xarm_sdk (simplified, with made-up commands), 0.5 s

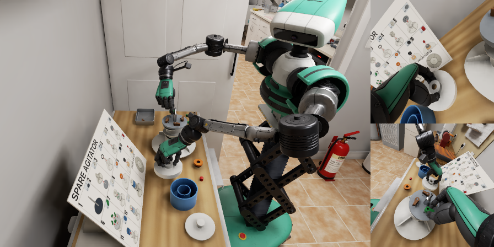R 521 -12 194, -21 5 -98, 23 97 0, 0, tips 15 37 125, 16 57 126, 7 44 65, -10 42 58, -22 41 52. L 540 216 87, 1 1 -100, -100 0 -1, 30, tips 15 -23 125, 23 -68 126, 6 -68 125, -10 -43 56, -22 -42 51. Base. Camera 570 923 751, -10 -83 -56, -99 8 6
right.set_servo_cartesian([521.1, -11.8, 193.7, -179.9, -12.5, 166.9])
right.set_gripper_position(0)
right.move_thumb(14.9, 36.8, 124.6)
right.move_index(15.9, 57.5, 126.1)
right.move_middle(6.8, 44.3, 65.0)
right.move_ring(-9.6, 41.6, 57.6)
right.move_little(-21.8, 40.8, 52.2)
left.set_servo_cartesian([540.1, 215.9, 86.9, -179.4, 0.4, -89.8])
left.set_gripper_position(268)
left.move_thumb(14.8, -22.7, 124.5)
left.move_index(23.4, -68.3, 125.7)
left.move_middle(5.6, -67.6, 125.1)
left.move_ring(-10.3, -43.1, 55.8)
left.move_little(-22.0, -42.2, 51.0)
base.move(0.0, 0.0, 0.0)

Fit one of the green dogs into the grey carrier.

right.set_servo_cartesian([520.6, -12.4, 190.8, -180.1, -12.2, 166.9])
right.move_thumb(15.9, 45.2, 122.6)
right.move_index(17.3, 48.8, 123.5)
right.move_middle(6.7, 44.2, 65.1)
right.move_ring(-9.7, 41.8, 57.5)
right.move_little(-21.6, 40.8, 52.1)
left.set_servo_cartesian([539.9, 215.6, 87.1, -179.4, 0.4, -89.8])
left.set_gripper_position(138)
left.move_thumb(16.0, -40.7, 120.6)
left.move_index(21.9, -56.5, 122.6)
left.move_middle(6.5, -60.9, 122.9)
left.move_ring(-10.5, -43.4, 55.4)
left.move_little(-21.3, -41.4, 50.7)
